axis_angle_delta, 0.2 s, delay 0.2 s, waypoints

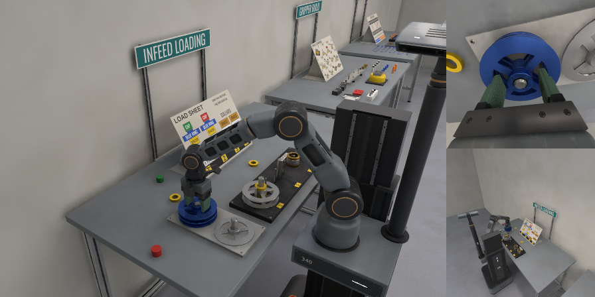R 257 -441 66, 0 1 -100, 1 100 1, 61. Base. Camera 1013 201 824, -72 -50 -48, -57 82 -1

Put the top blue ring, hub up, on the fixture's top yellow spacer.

position: 0.0 -0.1 0.1; rotation: -0.92 0.35 -0.16 0.2; gripper: 3.0
base: 0.0 0.0 0.0
